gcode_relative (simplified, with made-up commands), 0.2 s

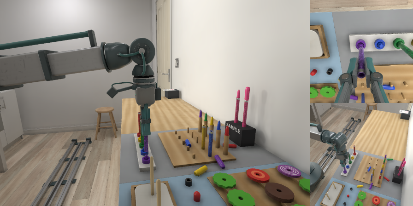R 746 -99 945, 0 0 -100, -2 100 0, 11. Base. Camera 701 -599 1141, 15 96 -22, 99 -15 -2

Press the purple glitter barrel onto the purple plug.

G91 G1 X0.0 Y0.0 Z0.0 A0.0 B0.0 C0.0 S0.0
